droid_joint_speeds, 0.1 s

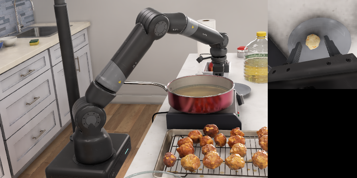R joints -29 37 24 82 -16 64 56, 509 459 34, 0 0 -100, 0 100 0, 66. Camera 641 -1303 670, -28 90 -33, 96 26 -9

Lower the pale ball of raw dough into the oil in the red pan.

[-0.01, 0.05, -0.02, 0.02, -0.02, -0.07, 0.01, 0.40]
